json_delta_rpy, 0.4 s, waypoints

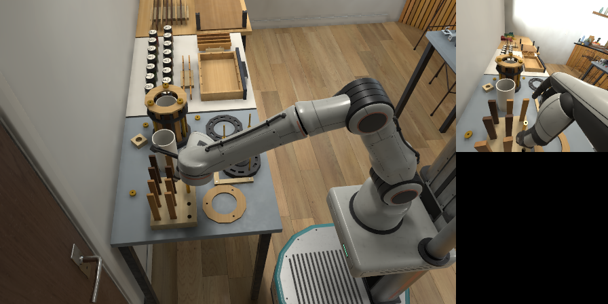R 669 -191 1036, 33 -23 -91, -46 -89 6, 67, tips 21 4 177, 21 124 178, 9 61 106, -15 57 94, -30 56 84. Base. Camera 606 531 1950, -7 -63 -77, -99 11 0

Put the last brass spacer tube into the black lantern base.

{"arm": {"position": {"x": 0.2, "y": 0.6, "z": -5.3}, "grip": 0.31, "thumb": {"thumb_x": 0.3, "thumb_y": 17.9, "thumb_z": -0.1}, "index": {"index_x": 0.3, "index_y": -20.8, "index_z": -0.1}, "middle": {"middle_x": 0.0, "middle_y": 0.0, "middle_z": -0.1}, "ring": {"ring_x": -0.1, "ring_y": -0.2, "ring_z": 0.2}, "little": {"little_x": 0.0, "little_y": 0.2, "little_z": -0.4}}, "base": {"forward": 0.0, "left": 0.3, "turn_left": 0.0}}
